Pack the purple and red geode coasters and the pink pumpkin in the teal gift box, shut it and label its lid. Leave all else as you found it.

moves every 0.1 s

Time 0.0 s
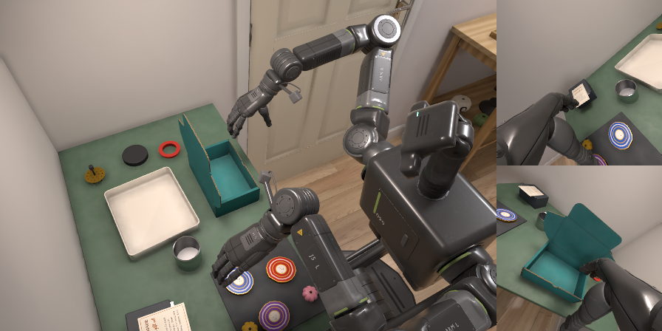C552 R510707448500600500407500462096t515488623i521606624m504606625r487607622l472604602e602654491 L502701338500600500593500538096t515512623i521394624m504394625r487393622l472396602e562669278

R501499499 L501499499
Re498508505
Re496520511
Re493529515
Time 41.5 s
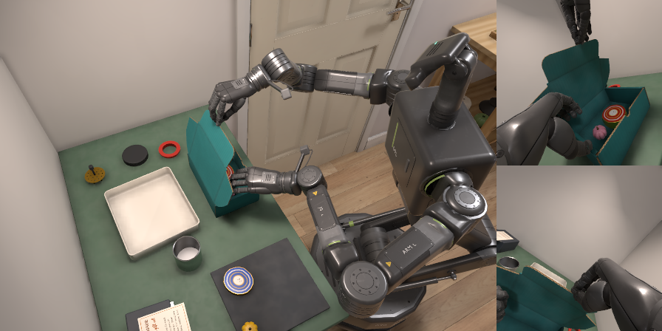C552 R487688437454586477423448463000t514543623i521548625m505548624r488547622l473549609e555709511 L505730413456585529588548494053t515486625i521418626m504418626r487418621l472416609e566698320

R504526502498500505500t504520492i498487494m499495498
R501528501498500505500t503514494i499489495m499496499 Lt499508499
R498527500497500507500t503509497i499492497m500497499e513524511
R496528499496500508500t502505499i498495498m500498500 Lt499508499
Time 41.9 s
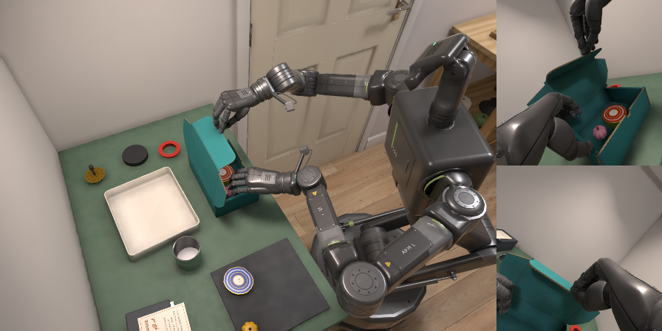C552 R487696437446580475428440465000t514544623i523548625m504549625r488547622l473549609e560718516 L505730413456585529588548494054t515487624i521418626m504418626r487418621l472416609e566698320

R492527496496500507500t502504499
R488525494497500506500 Lt498508500
R486524493497500505500t502503499i499500500m500501500r500504500l500503500
R489523494498500504500t502504499l500504500
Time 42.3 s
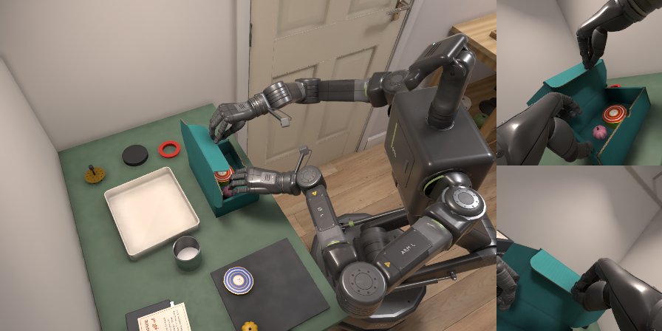C552 R483706435439574471434433468000t513541624i522548625m504548625r488548622l473549609e564728515 L505730413456585529588548494055t515488624i521418626m504418626r487418621l472416609e566698320

R493515496t502506498i499499499
Rt503510497i499495498m501498499 Lt498507501
Rt503511497
Rt503511496i499495498
Rt503510496i499496498m500498499
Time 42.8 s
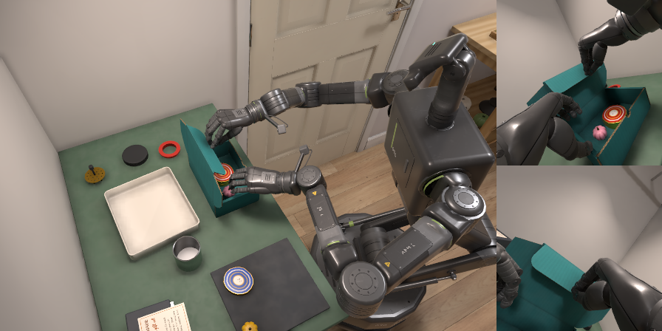C552 R481709434438572470435431468000t513542624i520548625m504550625r488551622l473553609e565730514 L505730413456585529588548494055t515488625i521418626m504418626r487418621l472416609e566698320

R500501500
Rt504515494i500493497m500496498
R503496502500500499500t504512495i500497498m500499499r500502500l499502500 Lt500499500i500505500m500505500r500505500l500505500
R510486505501500497500t502497499i501509501m499511501r499511501l499507501 Lt500497500
R515474508503500495500t501480501i501523502m500522502r500521500l499519501 L500497499t500496500i500505500m500505500r500505500l500504500
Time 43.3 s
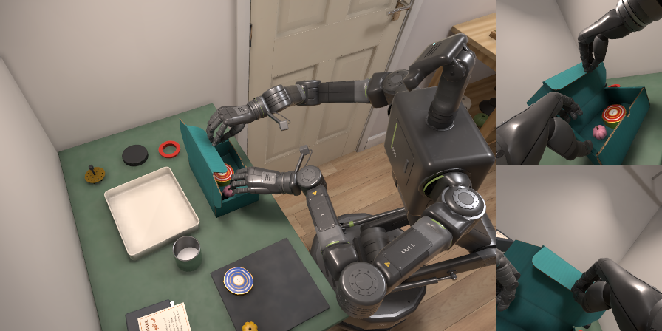C552 R484706436440574471433433468000t513542623i521552626m504556625r487558622l472558610e564729515 L505730413456585529588547494049t515486625i521423626m504422626r487422621l472420609e566698320

R517464508504500492500t501477501i501524501m500524501r500517500l500521500 L499484497t500496500
R508462514504499491500t500479501i500519500r501509499 L499467492499496501500i500503500l500501500e501479498
R494467524503498491500i499511498r500507499l501508499 L500454482499492501500t500493499i500505499m500503499e503470497
R479478535501498492500t501496500i499504499 L499450475499488500500t500499500i500500499m500501500e505469495
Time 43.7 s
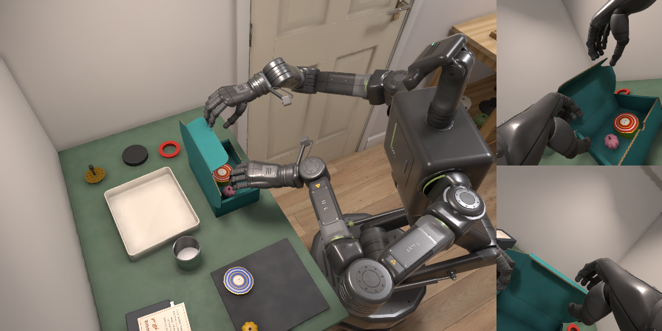C552 R485694443450582474426443463043t514518624i521576625m504576625r488574621l472577609e560716518 L504717408454585525588548500039t515480624i521427625m504425625r487423621l472422609e566691319

R468488541499497494500i499501500 L494452468499485499500i500498500e506472496
R460497540497496495500i500499500l500501500 L486462464498484499500m500499500e506478496
R456504537497496495500 L478476460498483499500e504486498
R453511529497496495500 L471493458498483499500e502496498
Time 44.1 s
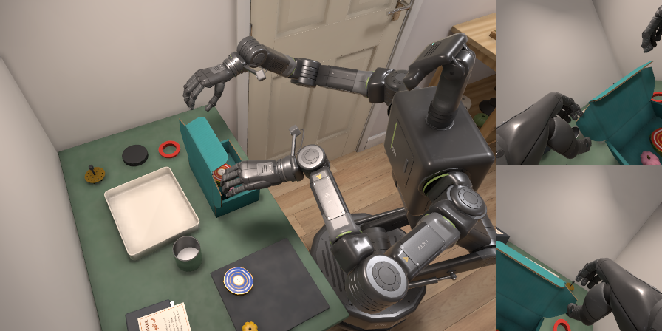C552 R471693458457585469424448461043t515517624i521576625m504576625r487576621l472578609e560710520 L498704395451586513587547517042t515482625i521424625m504425625r487423621l472422609e569682317

R452518520498496495500 L466508459498484499500e499504500
R452525511498496495500 L467516464499486499500e497509502
R455530502498496496500 L473518472499490500500e497509502
R461531496498497497500 L482513482499493500500
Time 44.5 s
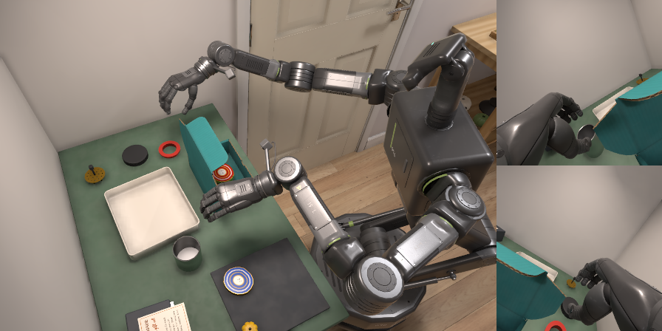C552 R451702463466587463423452458043t515517624i521576625m504576625r487576621l472578609e554706509 L485710380451587502583546533042t515482625i521424625m504424625r487423621l472422609e568684317

R468529493499498497500 L492506491
R479520494499499498500
R491510496
hold
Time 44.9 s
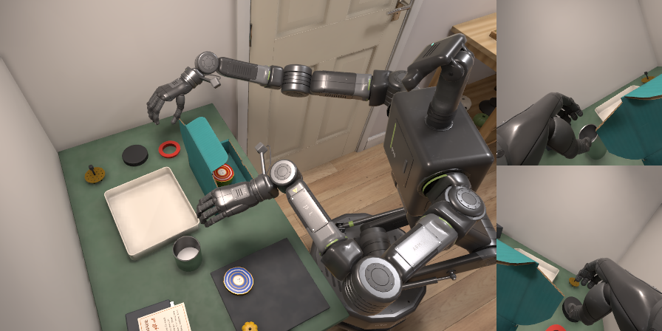C552 R442711461470587461422454457043t515517624i521576625m504576625r487576621l472578609e549700497 L483711378451587500582546535042t515482625i521424625m504424625r487423621l472422609e568685318

hold
R502500500
hold
hold
hold
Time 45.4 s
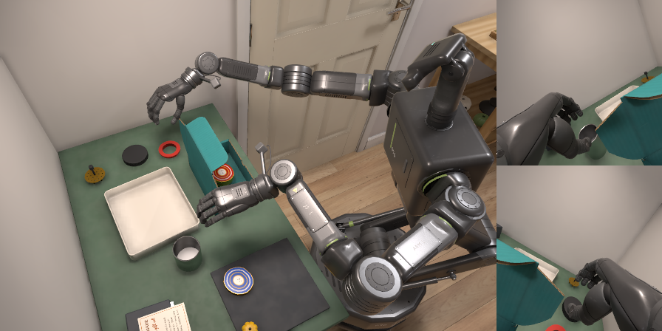C552 R442711461470587461422454458043t515517624i521576625m504576625r487576621l472578609e549700497 L483711378451587500582546535042t515482625i521424625m504424625r487423621l472422609e568685318

R504499500 L501499501
hold
hold
hold
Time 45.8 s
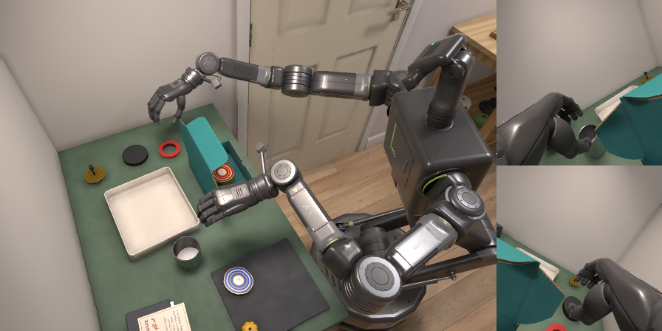C552 R442711461470587461422454458043t515517624i521576625m504576625r487576621l472578609e549701498 L483711378451587500582546535042t515482625i521424625m504424625r487423621l472422609e568685318

R505498493 L497499506
R508498487 L494499512
R510499488 L496499514
R511500494 L501499512500500501500
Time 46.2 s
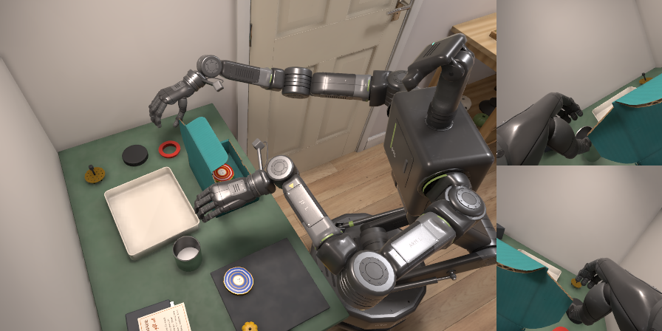C552 R444711457470587461422454457043t515517624i521576625m504576625r487576621l472578609e550704499 L481711382451587500582546535042t515482625i521424625m504424625r487423621l472422609e565685321

R513500500499500502500 L507500510500500502500
R515501502498500502500 L511500509500500503500
R515501503497500501500 L512501508500500503500
R514502502 L511502509
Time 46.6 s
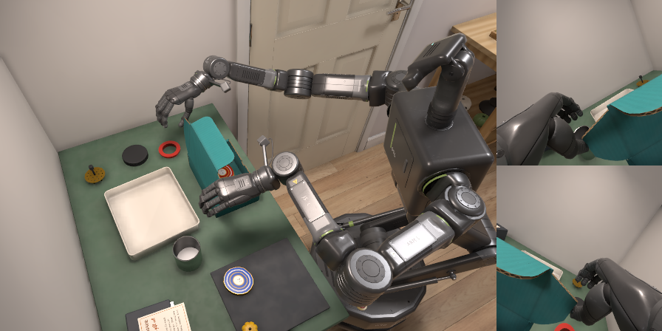C552 R449712458468586460423451459043t512518624i521576625m504576625r487576621l472578609e553711505 L484712385448585500580549535042t513482624i521424625m504424625r487423621l472422609e565686322

R515503501498500500500t504500501 L511503510501500501500
R518503501497499499500 L513503512503501502500t503501500
R520503501496498499500t507499501 L514503514503502503500t505501500e498502503
R521504500496498500500t508499501 L514504515502502503500t507501500
